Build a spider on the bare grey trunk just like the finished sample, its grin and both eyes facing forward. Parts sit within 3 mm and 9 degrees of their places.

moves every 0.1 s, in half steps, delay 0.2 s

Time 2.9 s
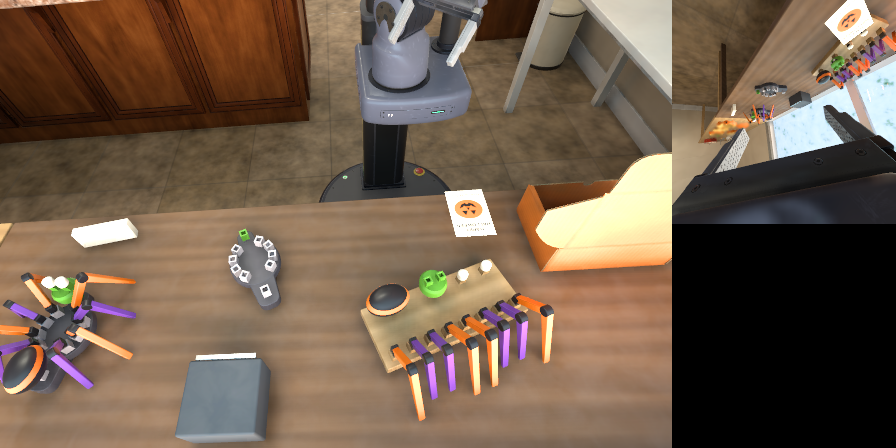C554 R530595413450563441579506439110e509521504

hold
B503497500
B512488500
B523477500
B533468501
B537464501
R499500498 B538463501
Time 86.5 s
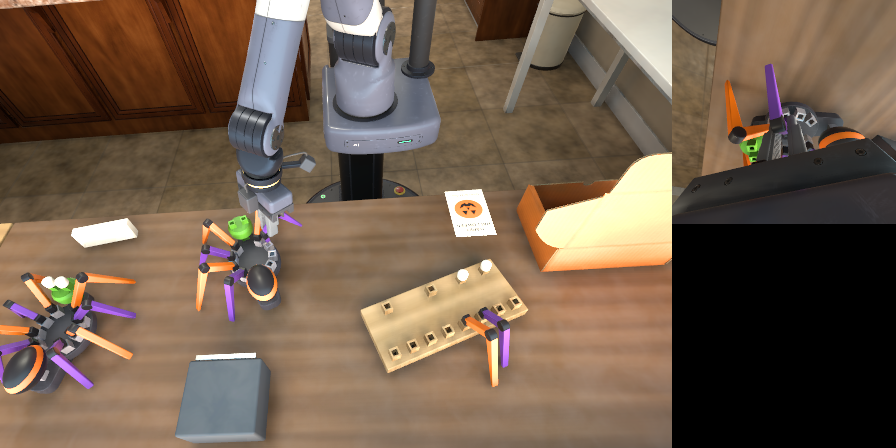C554 R454655358489599490569500427012e484530410

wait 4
R501500502
hold
R503500501
hold
hold
R499500503
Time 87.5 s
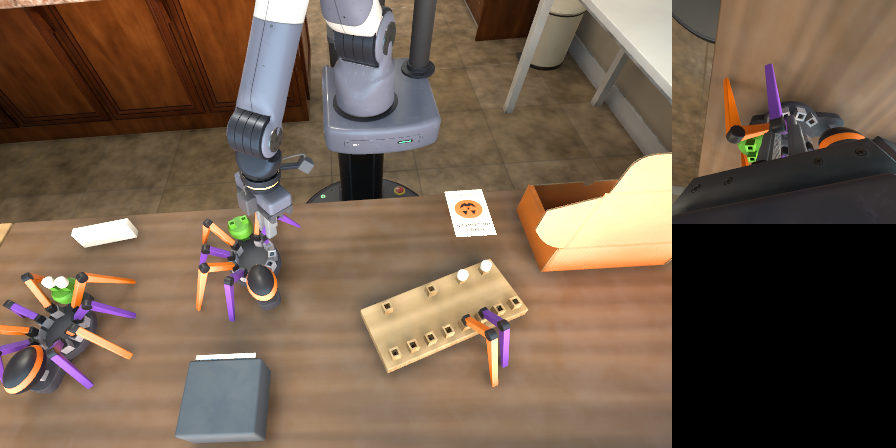C554 R454655358489599490569500428012e484530410

R499502503499500498500
R499504503
R499508503
R501512502
R500514500
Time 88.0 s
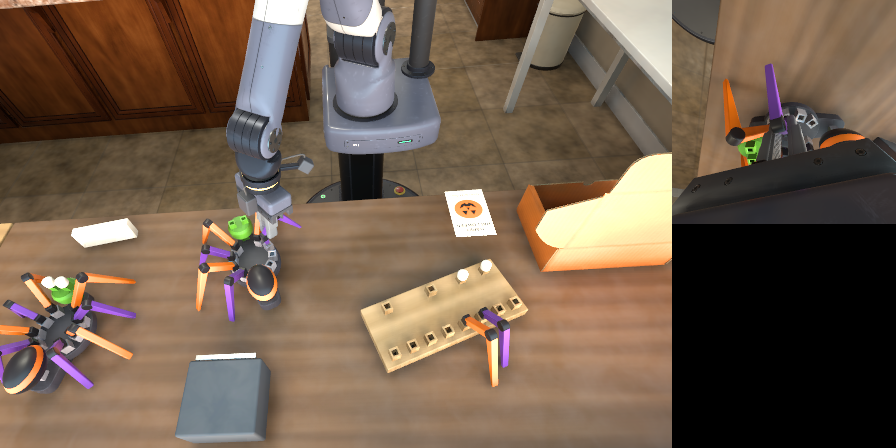C554 R454656359489599489569499428012e484530410

R500516500
R499516503
R501512502
R501508502
hold
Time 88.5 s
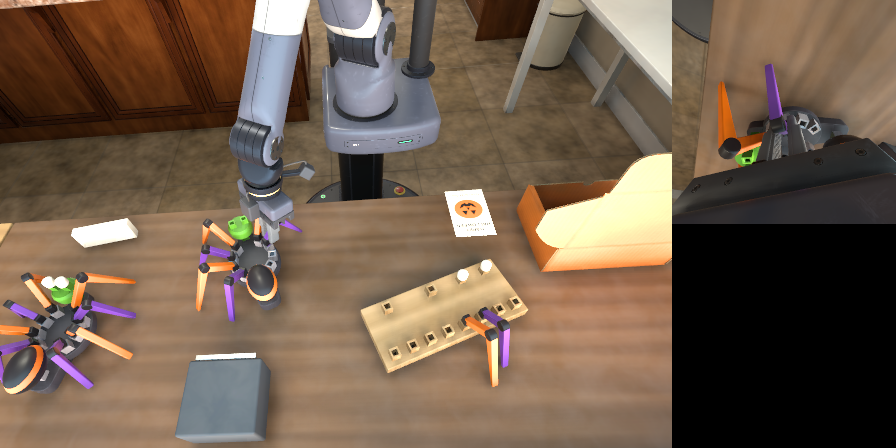C554 R454660359490599489569499428012e482532407

hold
R499504503502500499510
R499504503500500500505
hold
R500498500
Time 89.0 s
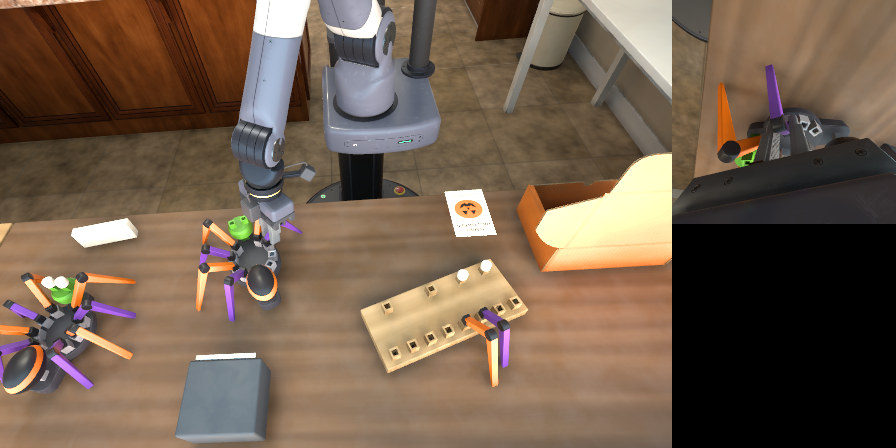C554 R454661359489599489569500428017e482533407

hold
hold
hold
R501486502
R501472502
R501460502
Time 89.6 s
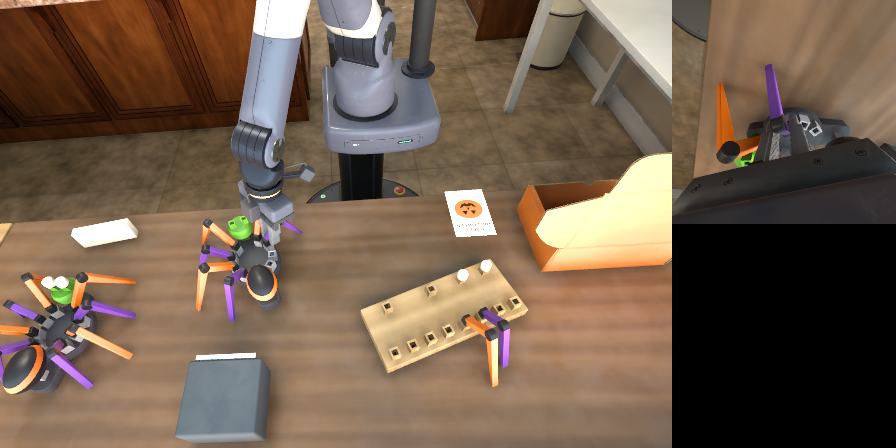C554 R454661359489599489569500428017e482532407

R502456499
R507456497499504498500
R518458491495510498500
R541464478488524494500
R566474466482538491504
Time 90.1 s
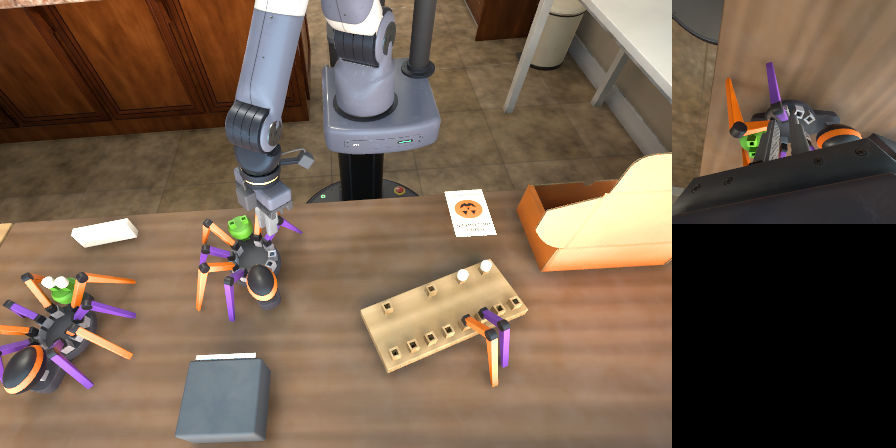C554 R455651358489599489568499427017e485528413

R587482454478550486500
R600486445475558481500
R607492442475562476500
R612496442478564473500
R615498440483564470500
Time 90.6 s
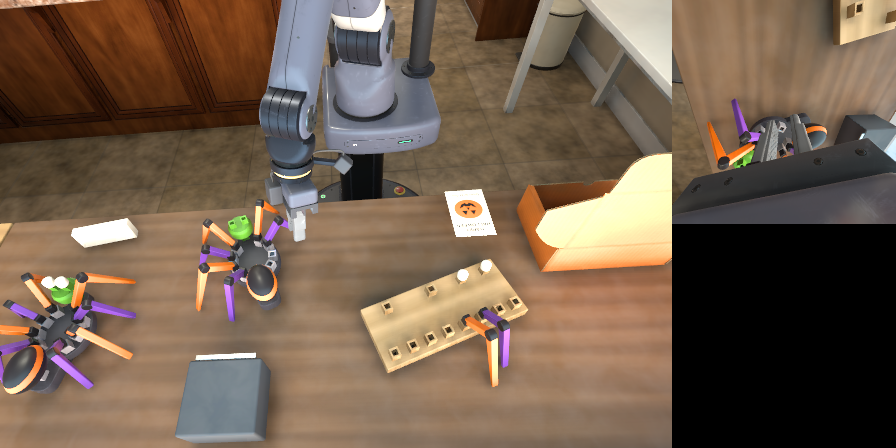C554 R474645348492597476536480409021e495525416

R613500439487564469500
R613502439491564467500
R613502439492562466500
R612502437496562464500
R612502437501562464500
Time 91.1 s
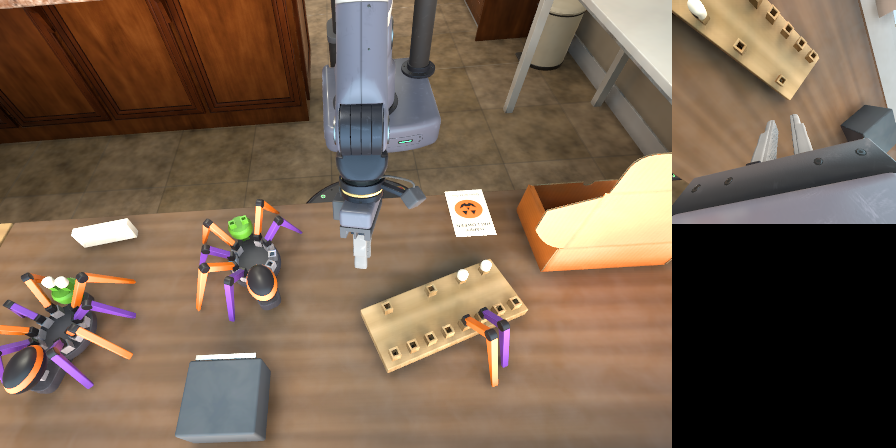C554 R504644332499593464472465411021e506527410

R609502441505560464500
R606500444508558465500
R594500450509550469500
R576500459509540473500
R547500473507528483500
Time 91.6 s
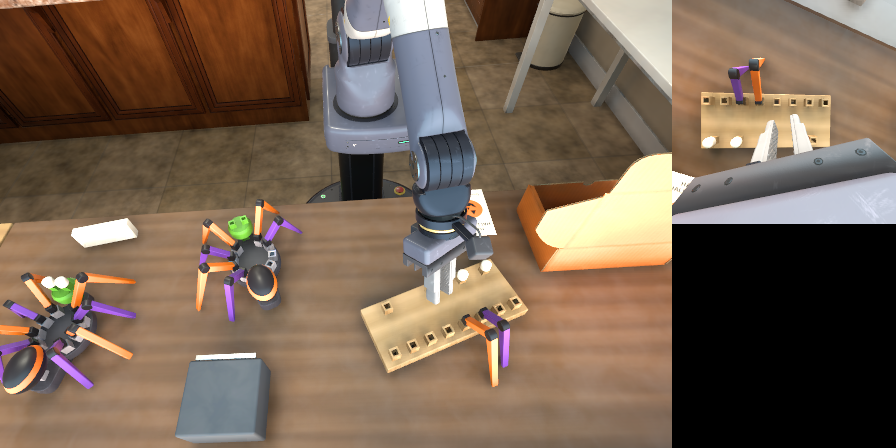C554 R537645314509593464416487447021e519537397

R524498486505516491500
R509498496502506495500
hold
hold
hold
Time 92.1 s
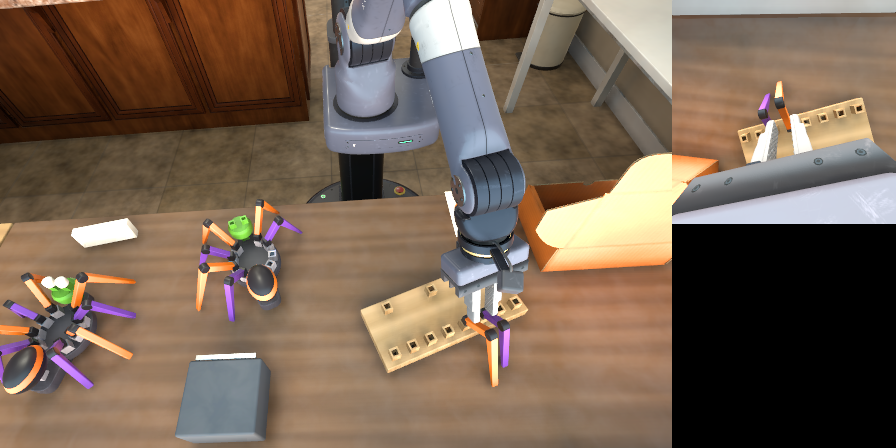C554 R547645308513594467407500463021e522540394

hold
hold
R496496502
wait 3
R499510503
R499524503
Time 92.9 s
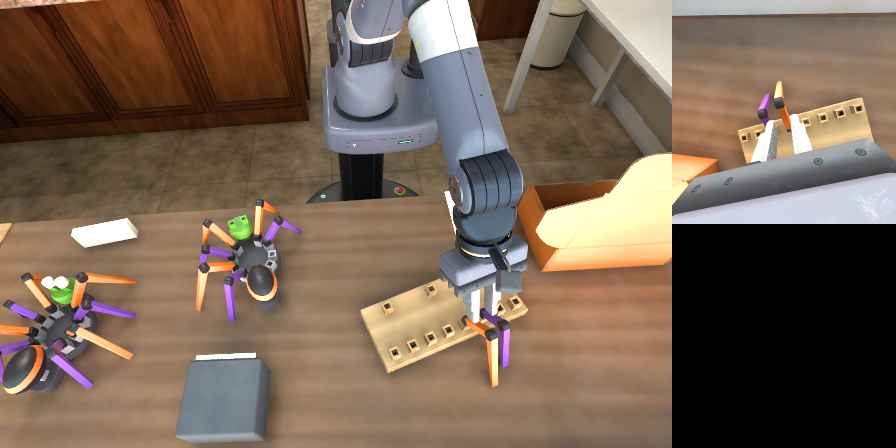C554 R546645308513594467407500462021e522540394

R499538503
R498544501
R499546503
R499540503
R499528503
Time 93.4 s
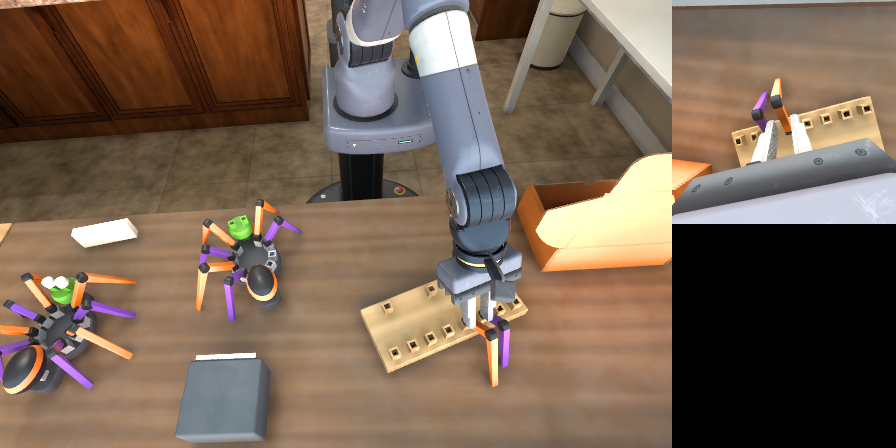C554 R546654308513594467407500462021e523544390

R498518501500500500479
R498508501
hold
hold
hold
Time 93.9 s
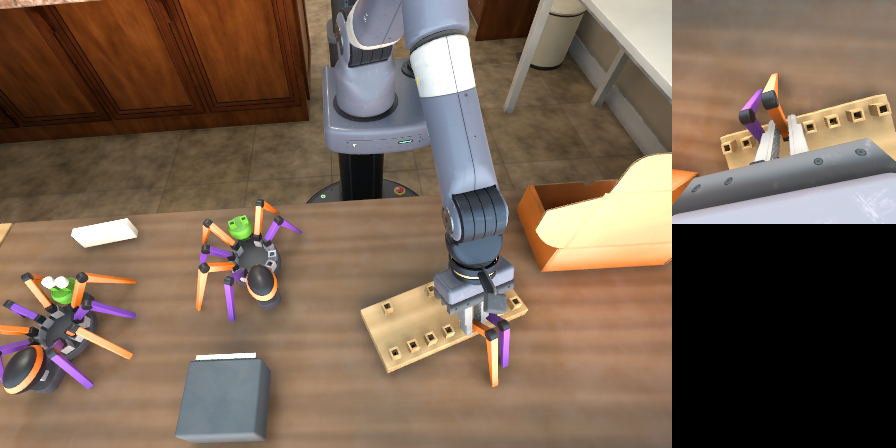C554 R546660308513594467407500462013e523547387

hold
R499478503
R497458504
R492454506500498500500
R482462509500492500500
R460468519500482500500
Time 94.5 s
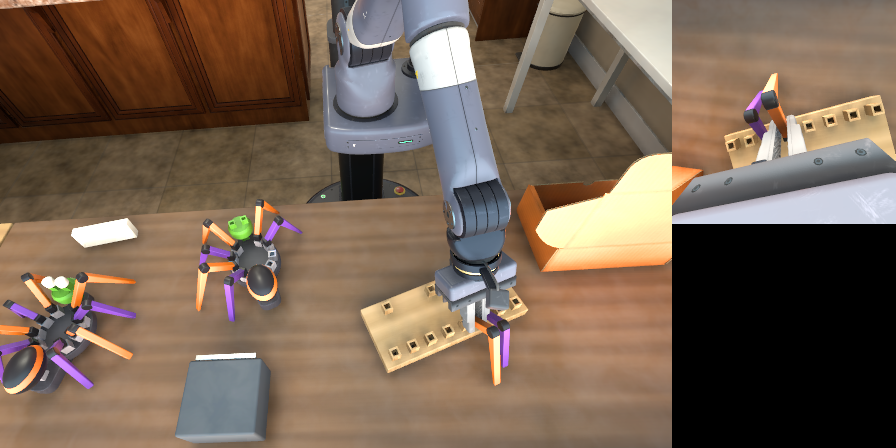C554 R546655309513594467407500462012e522543390

R440472531500472500500
R419478539499464498500
R405484546499458498500
R398488551500454500500
R395492555500452500500
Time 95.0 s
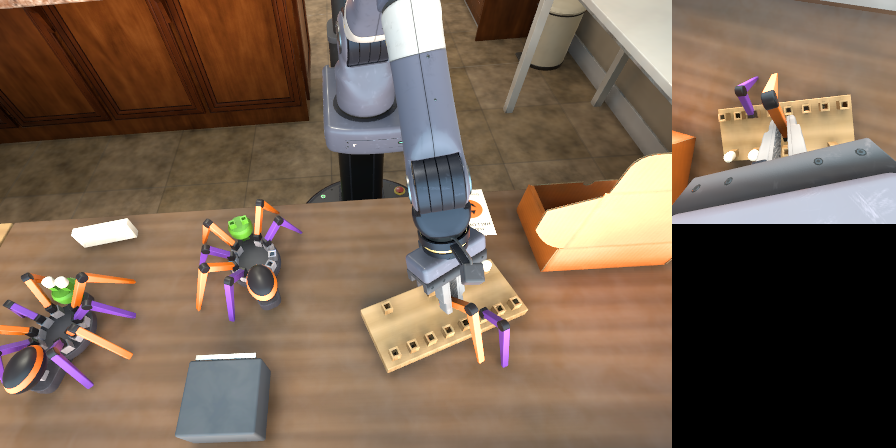C554 R534648315520593470417500445012e514537395

R393494554500452500500
R395498553498452501500
R395502555498450501500
R394506556500450500500
R393508554501452502500
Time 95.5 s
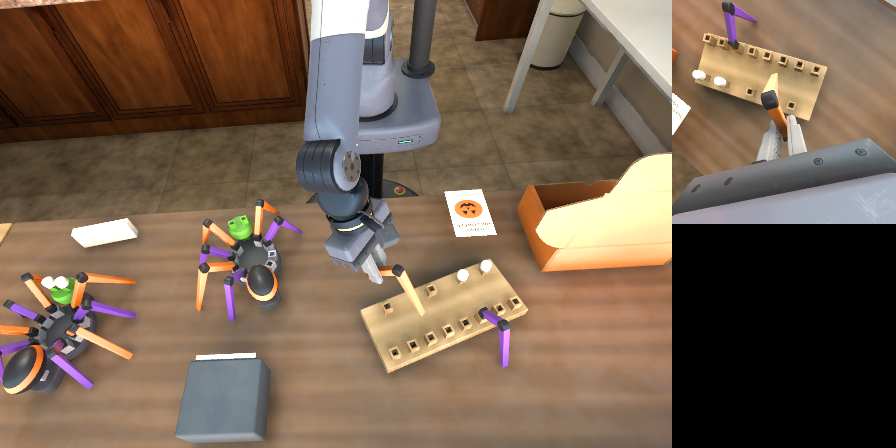C554 R503646330532593482452500412012e494534401

R391512555501452502500
R395516553500452500500
R396518550500454500500
R409518546500460500500
R427516537500468500500
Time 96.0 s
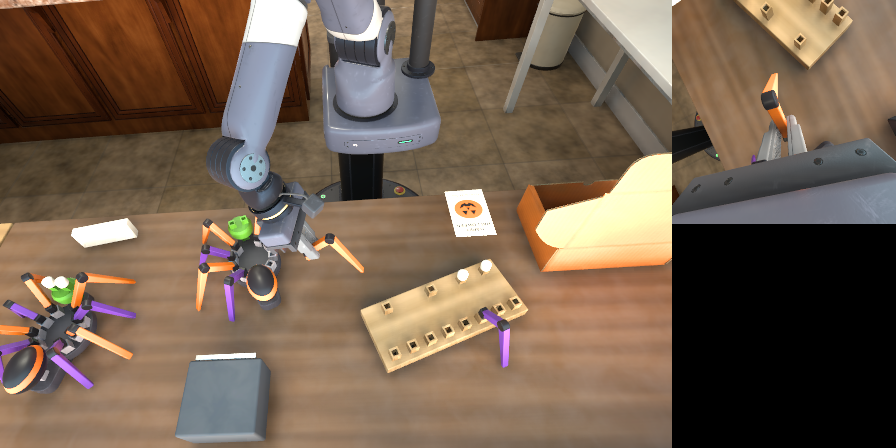C554 R477649343537593496490500400012e482537401

R452516525499478503500
R475514512499488503500
R490510507500494500500
R496508502500498500500
hold
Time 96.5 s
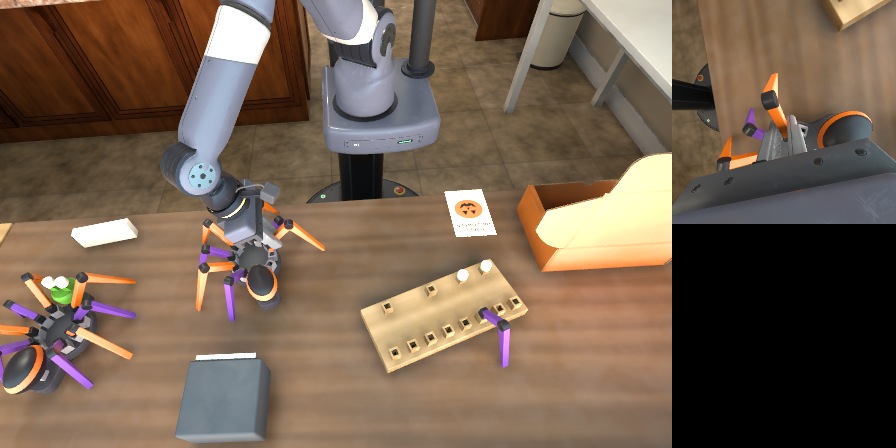C554 R460653351536593506516500401012e472541400

hold
R501500502
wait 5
R503498501
hold
hold
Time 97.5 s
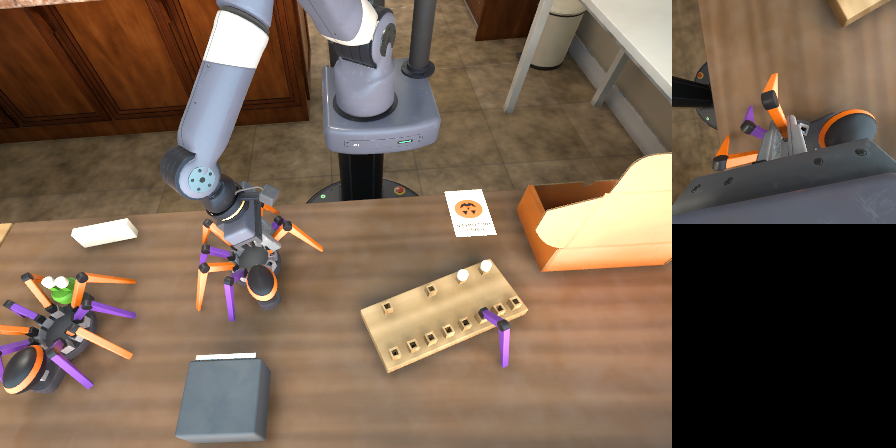C554 R459655352536593506517500401012e471542400

hold
R501500502
R499502503499500503500
R499506503
R501508502
R501512502
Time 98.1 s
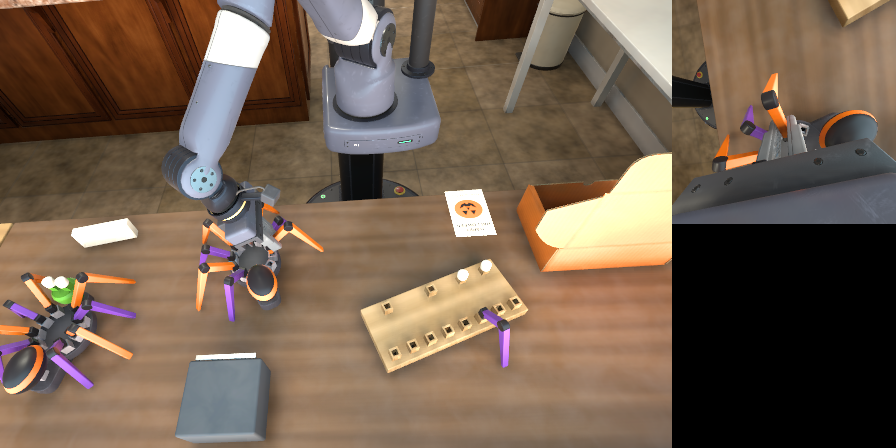C554 R459655352535593506517500401012e472542400

R501514502
R500514500
R500514500
R501512502
R501508502
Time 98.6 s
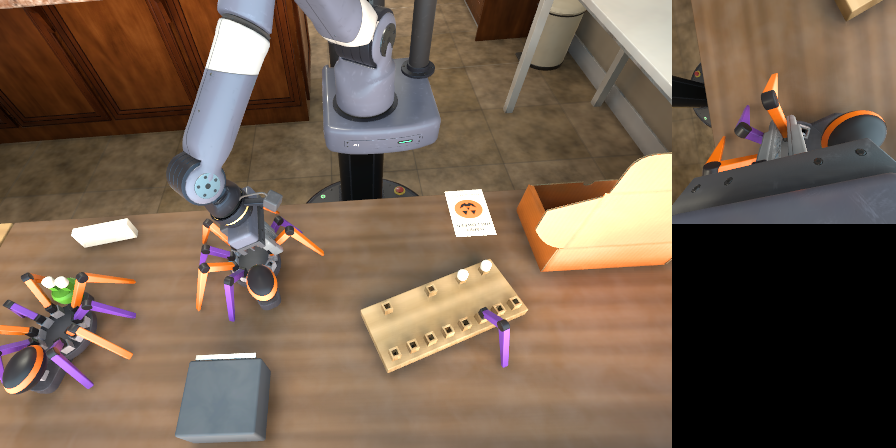C554 R459659351535593506517500401012e471544398

hold
hold
R499502503500500500510
R499502503500500500505
hold
hold
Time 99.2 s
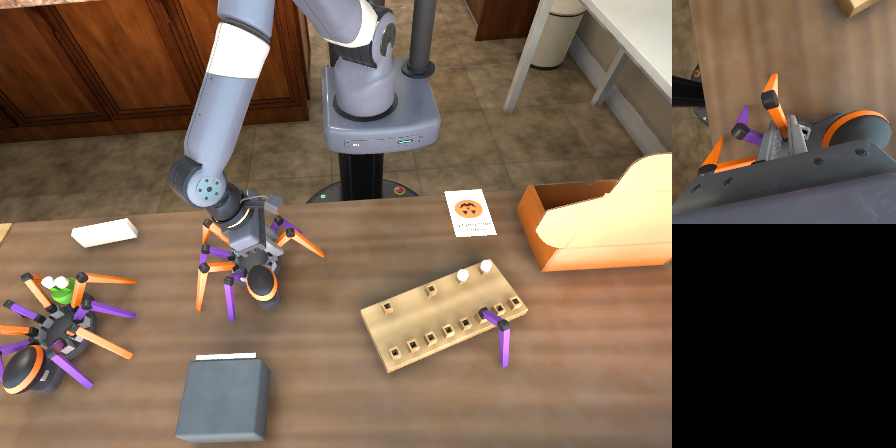C554 R459661352535593506517500401020e470545398

hold
hold
R500482500
R500464500
R501452502
R503448501
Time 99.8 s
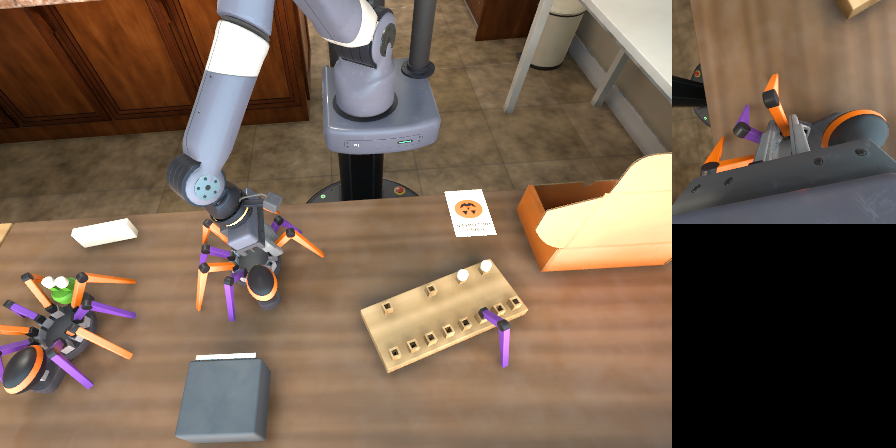C554 R459658352535593506517500401017e471544398

R510446497499504503500
R521448492496508506500
R542460482490518511500
R568474470485530519504
R592484460481540520500
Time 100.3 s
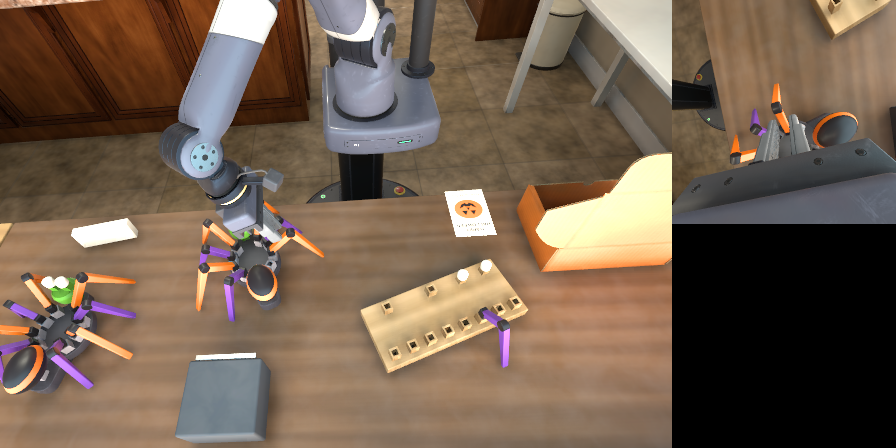C554 R464644349531595500510497401017e479534406

R609490454478546519500
R614498452478550515500
R613502450479550508500
R615506449481548502500
R619508447483548497500
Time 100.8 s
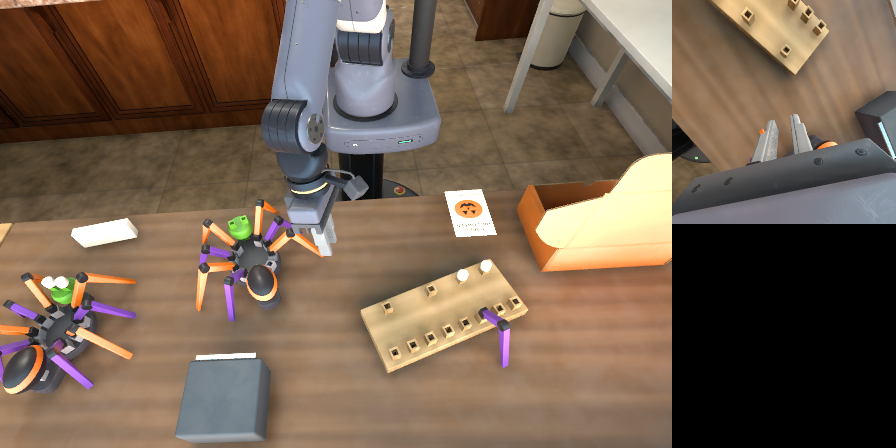C554 R489642338511596476475479406021e495527411

R619510447487548491500
R619512447491548486500
R619512447496546482500
R617512448499544479500
R614510447503544474500
